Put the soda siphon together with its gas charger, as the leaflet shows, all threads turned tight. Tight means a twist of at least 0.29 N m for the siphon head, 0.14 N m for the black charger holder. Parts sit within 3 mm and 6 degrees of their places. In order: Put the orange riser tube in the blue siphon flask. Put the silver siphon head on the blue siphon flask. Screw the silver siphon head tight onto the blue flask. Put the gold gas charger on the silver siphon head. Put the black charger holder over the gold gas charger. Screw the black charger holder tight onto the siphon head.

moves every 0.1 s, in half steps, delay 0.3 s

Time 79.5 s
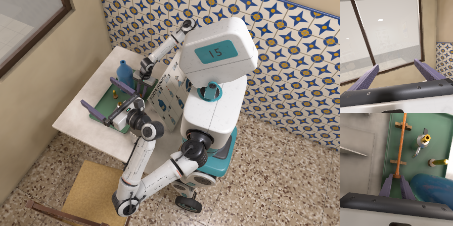C560 R468843484481597488410487543027e538742525 L443695389422507563563504578128e472745301

R500466500
R502476501
R500488500
hold
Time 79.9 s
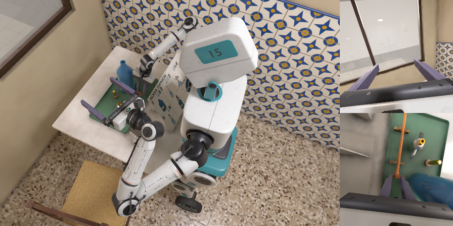C560 R468836484480597488410487543027e539739526 L443695389422507563563504578128e472745301

hold
hold
hold
R500484500
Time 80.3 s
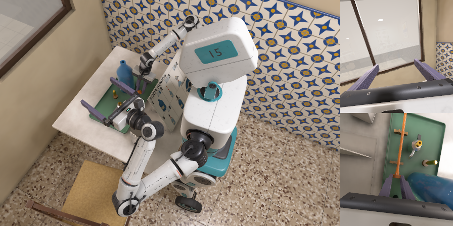C560 R468833484481597488410487543027e540737527 L443695389422507563563504578128e472745301

R499464502503498500500
R493444505513494500500e488462493
R489432507522490497500
R487420510530488498500
R486414512534486496500
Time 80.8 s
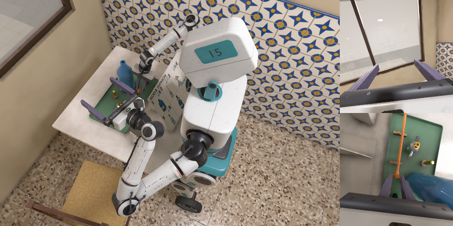C560 R468828484481598490410486541027e541736527 L443695389422507563563504578128e472745301

R484410513535486497500
R483408512535486497500
R483408512535486497500
R483408512535486497500e473442460
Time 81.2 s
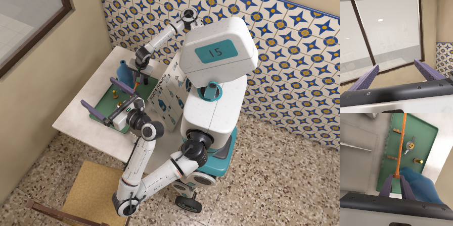C560 R465810486482598511406480528027e535725523 L443695389422507563563504578128e472745301

R483408512537486499500e475442457
R483408512537486499500e479442455
R483408512535486497500
R483406512535486497500
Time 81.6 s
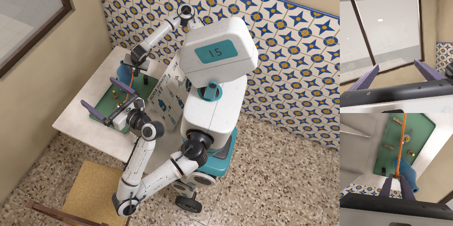C560 R461790489481592534404476512027e529713516 L443695389422507563563504578128e472745301

R481406511537486499500
R481406511537486499500
R481406511535486497500
R480408512535488497500
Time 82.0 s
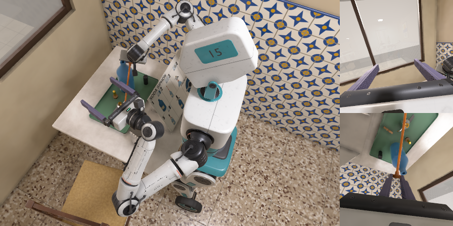C560 R457769492478580555403477495027e525701507 L443695389422507563563504578128e472745301

R480412515538492497500
R480416515538494497500
R480424515538498497500
R479430519538502497500
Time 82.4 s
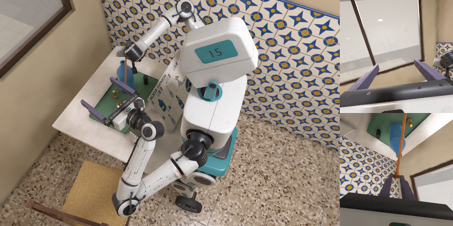C560 R453749494473563573404483480027e524692498 L443695389422507563563504578128e472745301

R479436519538504497500
R479440519538506497500
R483450518534506499500
R486462514527504498500
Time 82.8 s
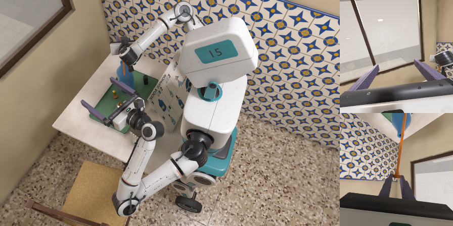C560 R449733498475541588403492476027e521687488 L443695389422507562563504578128e472745301

R491486508517502498500
R498508503
R499512502
hold
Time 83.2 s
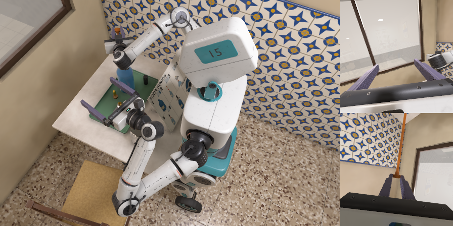C560 R445723501479521596402499479027e518686479 L443695389422507563563504578128e472745301

hold
hold
hold
R501512498502500501500
R501524498
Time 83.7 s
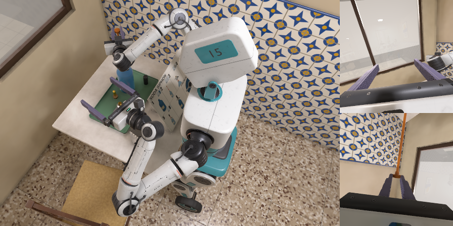C560 R445725502479519596402500479027e517687479 L443695389422507563563504578128e472745301

R501530498
R500532500
R500542500499500502500
R498554499
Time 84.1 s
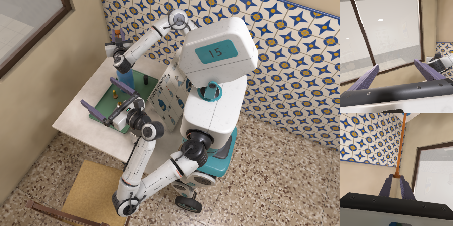C560 R445728501479518596402499479027e516689479 L443695389422507563563504578128e472745301

R498570499
R500584500
R500590500
R500592500
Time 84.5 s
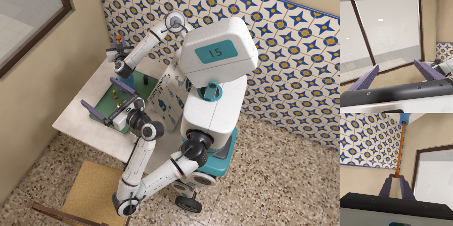C560 R445738501479519596402499479027e513693479 L443695389422507563563504578128e472745301

R500592500
R500588500
R501574498
R501560498
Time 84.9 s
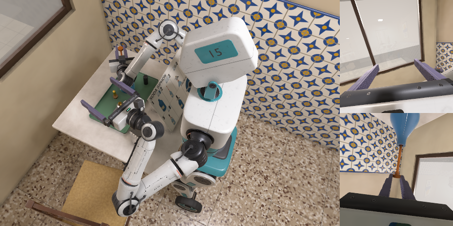C560 R445758501479519596402499479027e507703478 L443695389422507563563504578128e472745301

R500544500
R500532500
R500524500
R500522500
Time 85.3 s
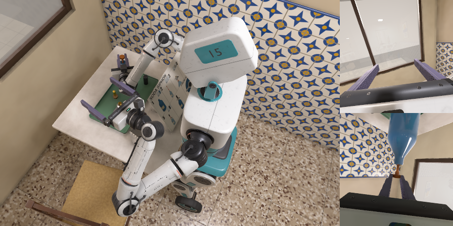C560 R445773501479519596402499479027e503714477 L443695389422507563563504578128e472745301

R500522500
R500520500
R500512500
hold
